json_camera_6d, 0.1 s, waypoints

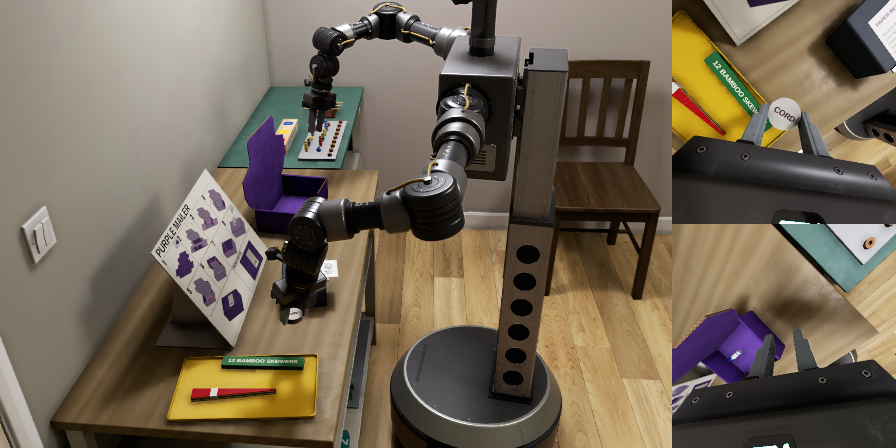R -68 -316 2170, -15 89 42, 70 -21 69, 26. L -93 200 1453, -16 68 71, 81 -32 49, 41. Base. Camera 1015, -5 -86 -50
{"right": {"position": [-0.068, -0.316, 2.170], "rotation": [-0.700, -0.401, 0.591, 0.697, -0.206, 0.687], "gripper": 0.026}, "left": {"position": [-0.093, 0.200, 1.453], "rotation": [-0.568, -0.653, 0.501, 0.808, -0.325, 0.492], "gripper": 0.041}, "base": [0.000, 0.000, 0.000]}

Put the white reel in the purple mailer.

{"right": {"position": [-0.068, -0.316, 2.170], "rotation": [-0.702, -0.400, 0.589, 0.696, -0.209, 0.687], "gripper": 0.026}, "left": {"position": [-0.100, 0.134, 1.567], "rotation": [-0.542, -0.666, 0.512, 0.828, -0.319, 0.462], "gripper": 0.039}, "base": [0.000, 0.000, 0.000]}
